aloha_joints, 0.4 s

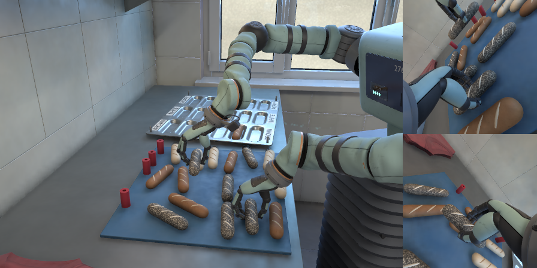R joints 105 35 -98 83 84 -81 121, 625 -49 858, 0 0 -100, 97 -26 0, 26, tips 13 19 104, 18 57 106, 3 58 105. L joints 81 55 -87 112 54 -65 94, 521 103 780, 0 0 -100, -94 33 0, 28, tips 12 -18 104, 17 -59 105, 3 -59 105. Torso joints 181. Base. Camera 774 743 1270, -19 -90 -39, -98 21 -1
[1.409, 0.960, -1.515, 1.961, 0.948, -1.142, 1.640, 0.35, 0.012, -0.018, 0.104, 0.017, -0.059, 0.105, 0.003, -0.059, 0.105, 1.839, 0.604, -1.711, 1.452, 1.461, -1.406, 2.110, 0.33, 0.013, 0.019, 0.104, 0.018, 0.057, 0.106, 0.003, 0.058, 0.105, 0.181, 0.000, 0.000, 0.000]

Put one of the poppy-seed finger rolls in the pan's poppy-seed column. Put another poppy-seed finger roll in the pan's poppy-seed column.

[1.446, 0.971, -1.534, 1.976, 0.968, -1.141, 1.653, 0.15, 0.012, -0.022, 0.104, 0.017, -0.058, 0.104, 0.004, -0.057, 0.105, 1.842, 0.606, -1.711, 1.456, 1.463, -1.409, 2.111, 0.14, 0.014, 0.021, 0.104, 0.018, 0.054, 0.105, 0.003, 0.058, 0.105, 0.180, 0.000, 0.000, 0.000]
